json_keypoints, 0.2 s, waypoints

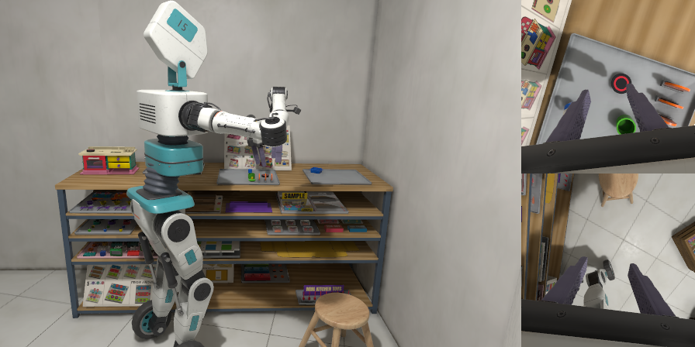R 352 -328 240, 0 0 -100, -48 -88 0, 70. L 656 158 80, 27 -4 -96, -14 -99 0, 62. Base. Camera -630 -1461 565, 60 76 -26, 79 -62 2
{"right": {"points": [352.0, -327.8, 360.0, 373.8, -288.2, 240.0, 330.3, -367.2, 239.9]}, "left": {"points": [622.9, 163.0, 195.1, 650.2, 118.0, 79.8, 661.4, 198.9, 79.8]}, "base": [0.0, 0.0, 0.000]}

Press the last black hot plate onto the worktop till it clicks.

{"right": {"points": [351.9, -327.8, 360.0, 373.8, -288.0, 240.1, 330.2, -367.1, 239.9]}, "left": {"points": [622.9, 130.6, 173.5, 653.3, 86.6, 58.5, 662.2, 167.8, 58.8]}}
